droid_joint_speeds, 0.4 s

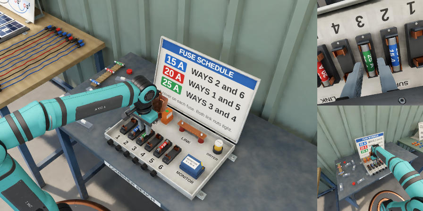R joints 32 -13 117 0 76 -11, 448 -237 55, 0 0 -100, 36 93 0, 26. Camera -330 -598 1032, 67 26 -70, 35 -94 -1

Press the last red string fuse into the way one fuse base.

[-0.41, 0.12, -0.13, -0.01, 0.01, 1.04, 0.76]
